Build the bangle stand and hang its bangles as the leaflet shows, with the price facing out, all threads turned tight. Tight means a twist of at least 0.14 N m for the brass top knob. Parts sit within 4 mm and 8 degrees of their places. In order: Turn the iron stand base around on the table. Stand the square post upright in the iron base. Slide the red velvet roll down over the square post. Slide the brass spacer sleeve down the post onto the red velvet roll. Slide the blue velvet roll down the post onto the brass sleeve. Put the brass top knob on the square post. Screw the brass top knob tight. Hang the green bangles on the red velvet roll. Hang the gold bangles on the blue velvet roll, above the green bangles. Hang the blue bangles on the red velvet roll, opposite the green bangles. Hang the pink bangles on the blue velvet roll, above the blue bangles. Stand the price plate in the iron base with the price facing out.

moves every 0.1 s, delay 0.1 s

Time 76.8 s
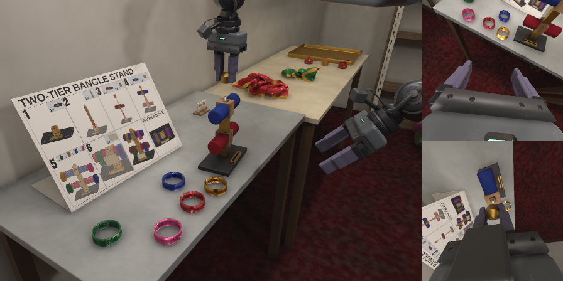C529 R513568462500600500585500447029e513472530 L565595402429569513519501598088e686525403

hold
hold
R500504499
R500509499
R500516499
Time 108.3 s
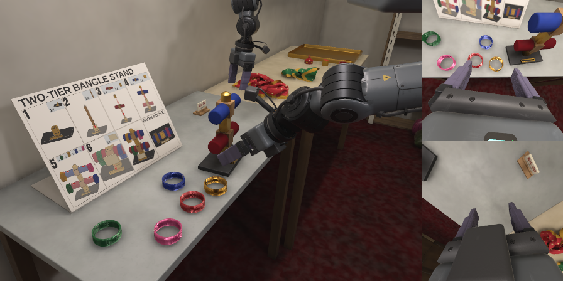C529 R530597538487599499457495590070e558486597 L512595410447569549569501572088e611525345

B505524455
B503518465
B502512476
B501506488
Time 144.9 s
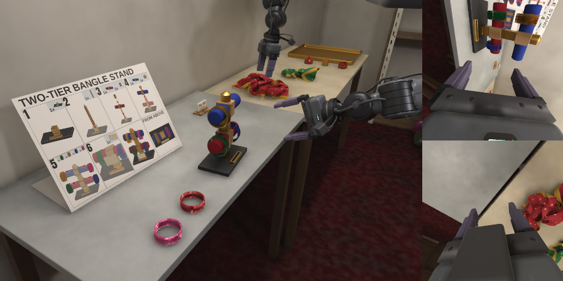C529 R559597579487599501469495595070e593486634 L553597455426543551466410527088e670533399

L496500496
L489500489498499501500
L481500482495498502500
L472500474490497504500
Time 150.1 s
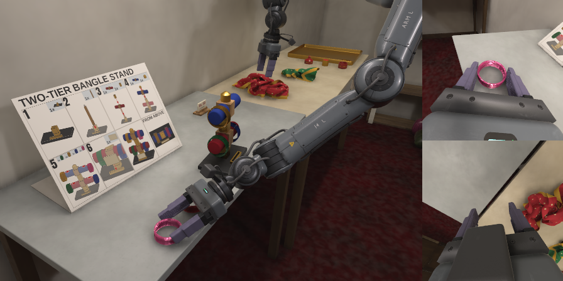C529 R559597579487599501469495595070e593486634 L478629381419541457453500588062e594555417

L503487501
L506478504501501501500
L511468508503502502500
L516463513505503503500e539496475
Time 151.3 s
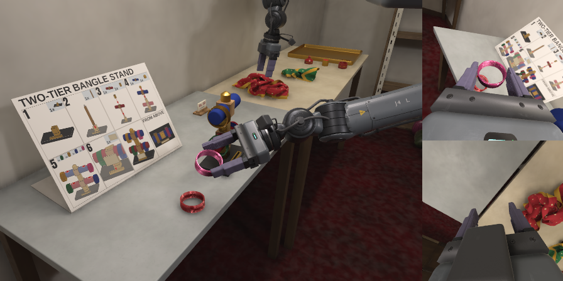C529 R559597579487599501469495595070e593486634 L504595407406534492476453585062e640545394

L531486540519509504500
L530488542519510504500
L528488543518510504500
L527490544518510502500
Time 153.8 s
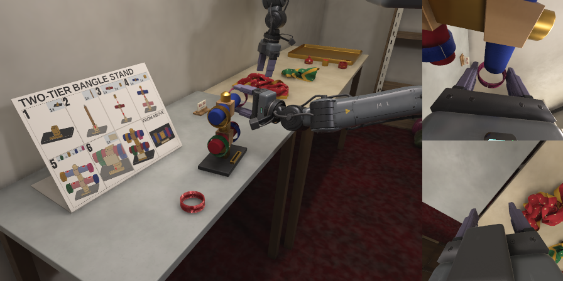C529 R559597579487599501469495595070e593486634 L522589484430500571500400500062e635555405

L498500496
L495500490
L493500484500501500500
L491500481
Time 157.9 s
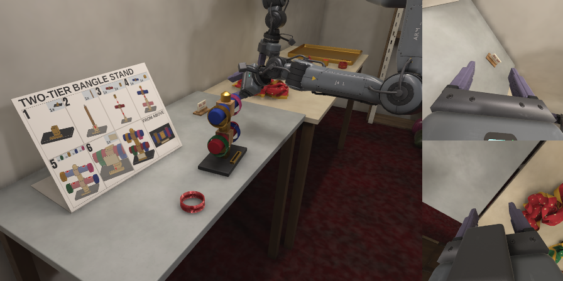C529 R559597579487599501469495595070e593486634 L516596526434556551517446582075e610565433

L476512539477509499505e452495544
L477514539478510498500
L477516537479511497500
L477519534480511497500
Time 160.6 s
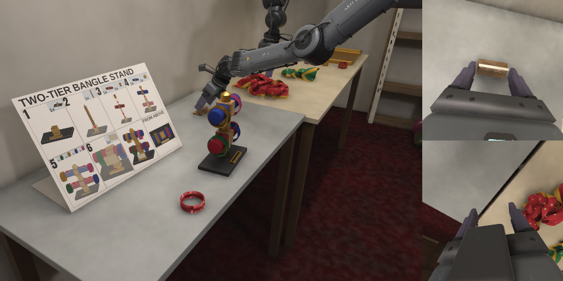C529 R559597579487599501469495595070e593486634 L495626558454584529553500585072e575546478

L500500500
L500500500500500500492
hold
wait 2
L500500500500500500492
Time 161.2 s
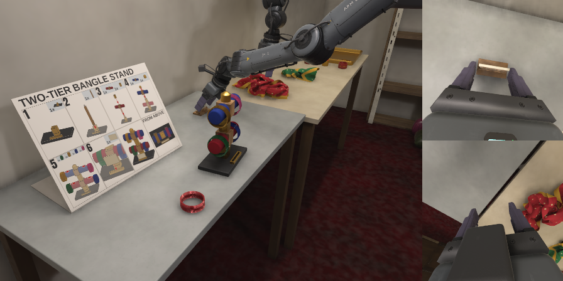C529 R559597579487599501469495595070e593486634 L495626558454584529553500585064e575546478

hold
L500500500500500500492
hold
L500500500500500500492
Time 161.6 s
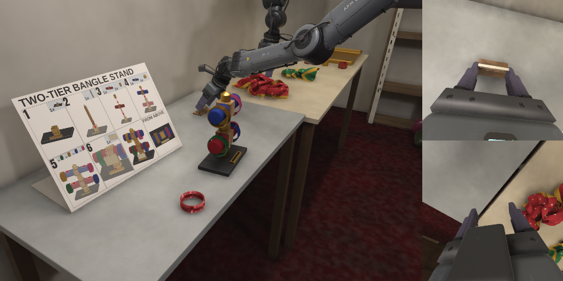C529 R559597579487599501469495595070e593486634 L495626558453584529553500585059e575546478

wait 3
L500499500
L500497500
L500495500
L500492499e503504496
L501489498
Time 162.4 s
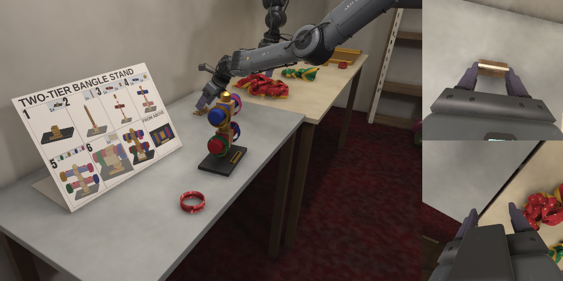C529 R559597579487599501469495595070e593486634 L495624558454584529553500585059e575547476

L505484495
L509480490
L516478481500499500500
L524479473
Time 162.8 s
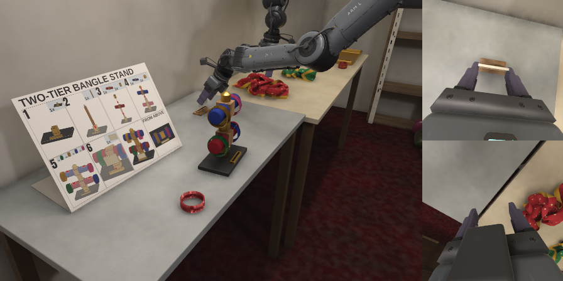C529 R559597579487599501469495595070e593486634 L498616554453584529553500585059e578553466

L529485466500499500500
L532490462500499500500e528518458
L533495461500498499500
L533500460
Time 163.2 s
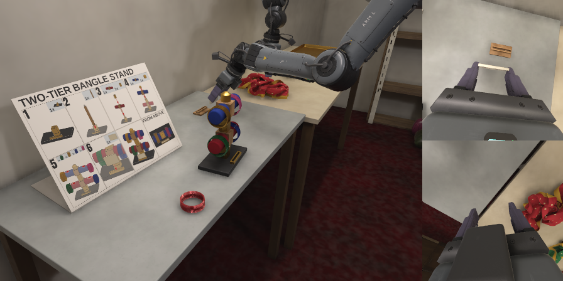C529 R559597579487599501469495595070e593486634 L511610539453584528551500586059e590560447

L531502458500498500500
L530504457
L529506457500498500500e527499457
L527507456e527495458
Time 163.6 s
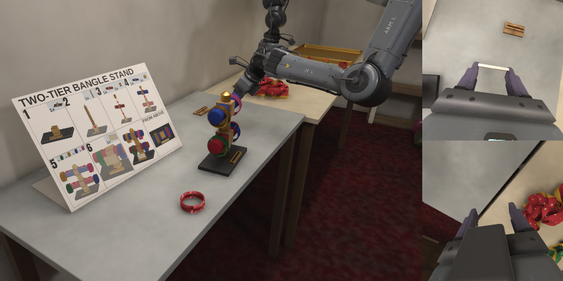C529 R559597579487599501469495595070e593486634 L525611520452584527549500587059e601561426

L525508455500499500500e525490457
L522508454500498500500
L519509453
L516509452500499500500
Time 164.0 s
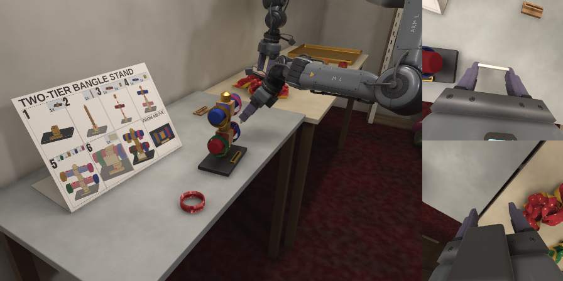C529 R559597579487599501469495595070e593486634 L536614499451584525546500589059e612555407

L510509450500498500500e517477464
L505508450e514476468
L497507451500499500500
L489506453499498500500
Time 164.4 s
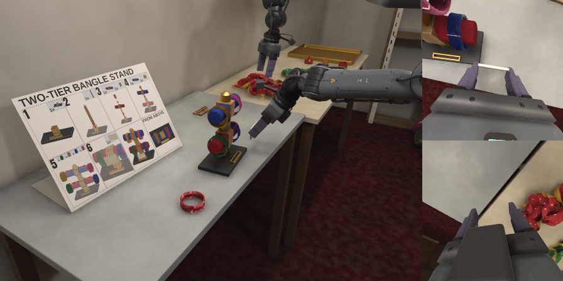C529 R559597579487599501469495595070e593486634 L540618477451584525545500589059e617544392

L479504458
L472503466500499500500
L470503476
L474503486500499500500
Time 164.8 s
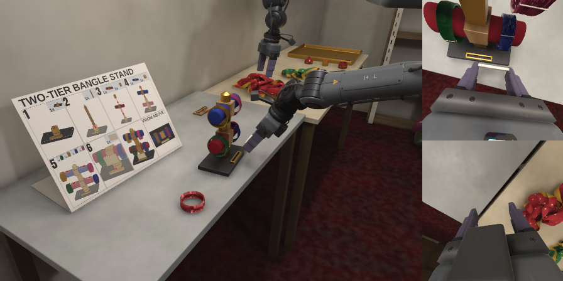C529 R559597579487599501469495595070e593486634 L530620459450584523543501590059e613538387

L484502494
L492501498
hold
hold
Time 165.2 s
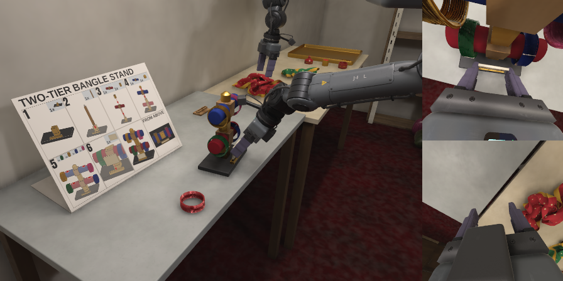C529 R559597579487599501469495595070e593486634 L523621457450584523542500591059e611539388

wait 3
L500501500
L499502500500499500500
L499503501
L500504501
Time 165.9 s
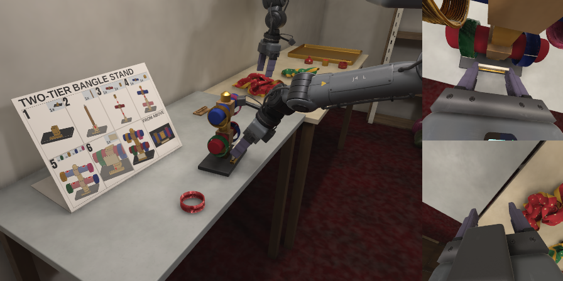C529 R559597579487599501469495595070e593486634 L523621457450584522541500591059e611540389

L501505500
L500505500
L500500500
hold
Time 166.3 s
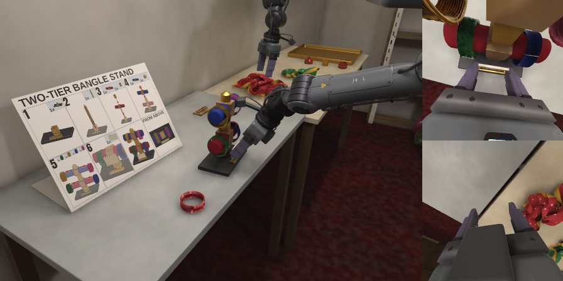C529 R559597579487599501469495595070e593486634 L523622457449583522541501591059e611540389

hold
hold
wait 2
L501500499
hold
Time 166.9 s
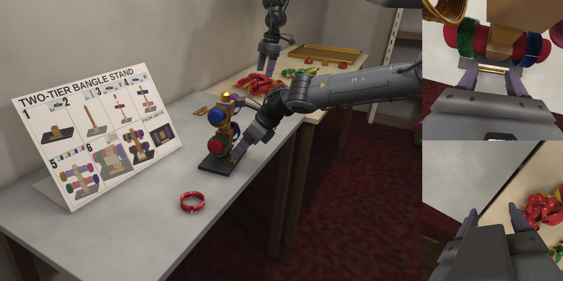C529 R559597579487599501469495595070e593486634 L523622457450584522541500591059e611540389

L500501500
L500501500
L501500500
L501500499
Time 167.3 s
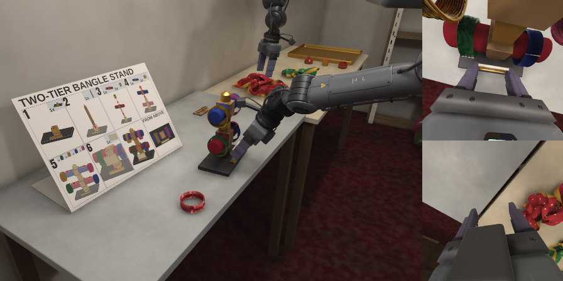C529 R559597579487599501469495595070e593486634 L523622457450584522541500591059e611540389

L501500499
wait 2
L501501499
hold
L501502500
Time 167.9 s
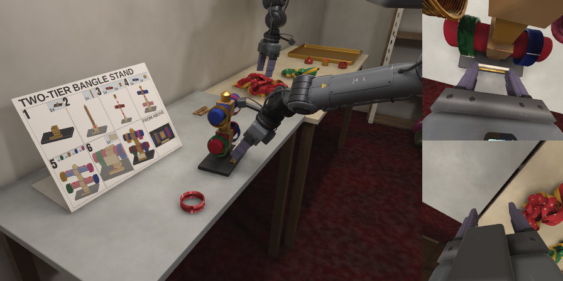C529 R559597579487599501469495595070e593486634 L524622457450583523542500591059e611540389

L501503500
L501503500
L501503500
L501503500
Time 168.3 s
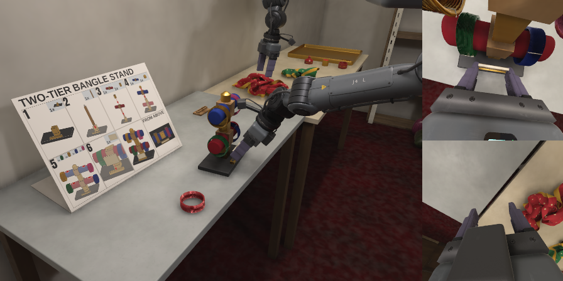C529 R559597579487599501469495595070e593486634 L524624457450583522542501591059e611540389

L501503500
hold
hold
L501500499500500499510
hold
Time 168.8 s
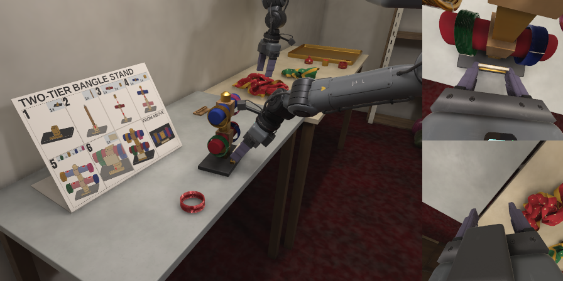C529 R559597579487599501469495595070e593486634 L524624457450584522542500591059e611540390

hold
hold
hold
hold
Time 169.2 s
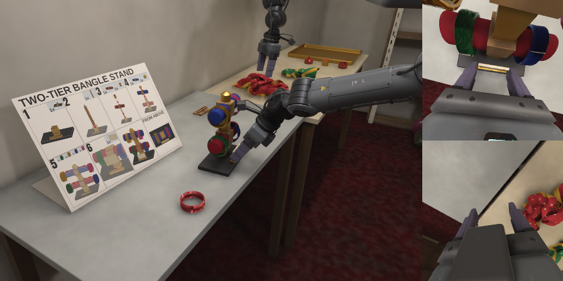C529 R559597579487599501469495595070e593486634 L524625457450584522542500591069e611540389

L499500501
hold
hold
hold
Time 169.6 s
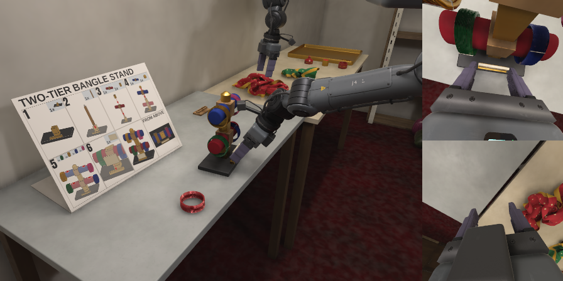C529 R559597579487599501469495595070e593486634 L524625457450584522542500591069e611541390

L501498499
L503495499
L508487497
L512478494
L517470492
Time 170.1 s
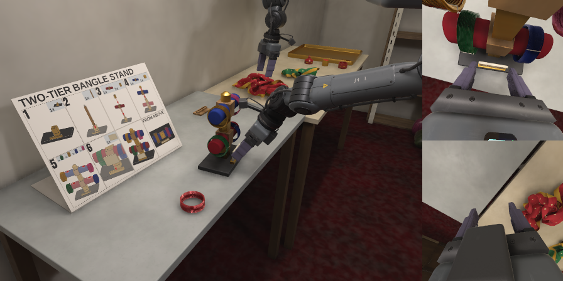C529 R559597579487599501469495595070e593486634 L526620456450584523541500591069e612536385

L519464491
L520460491
L518460492
L515465493e495459482
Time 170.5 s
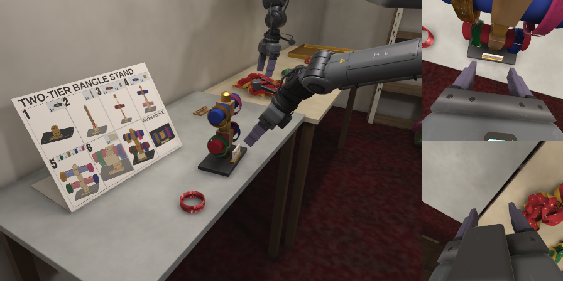C529 R559597579487599501469495595070e593486634 L535603452450584522541500591069e613518375

L512471495e494463487
L508482497
L503492499
L501497500
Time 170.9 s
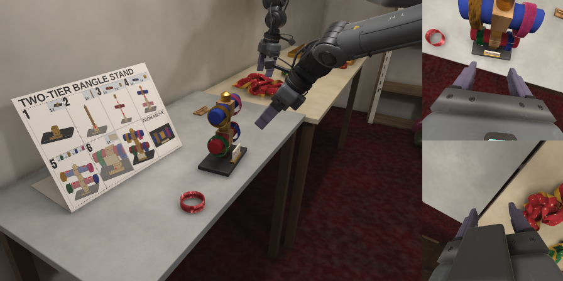C529 R559597579487599501469495595070e593486634 L539593450450584522541500591069e610507371

hold
hold
hold
hold
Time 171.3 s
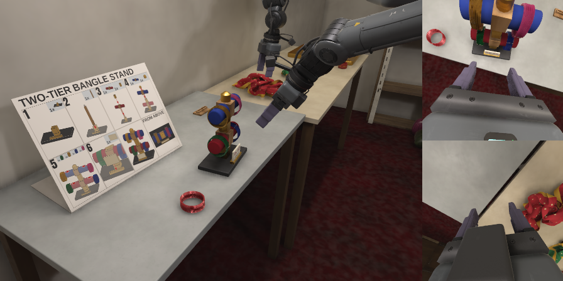C529 R559597579487599501469495595070e593486634 L539592450450584522541500591069e610506371

hold
hold
hold
hold
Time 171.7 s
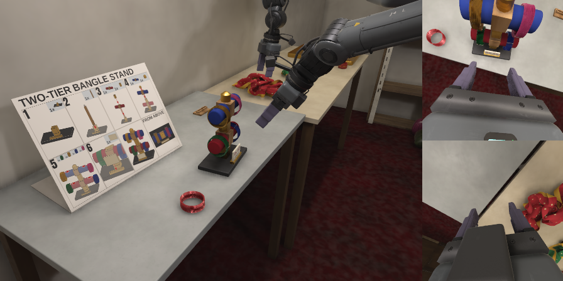C529 R559597579487599501469495595070e593485634 L539592450450584522541500591069e610506371

hold
hold
hold
hold
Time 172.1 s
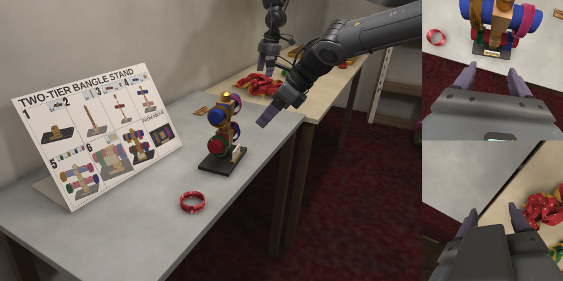C529 R559597579487599501469495595070e593485634 L539592450450584522541500591069e610506371

done
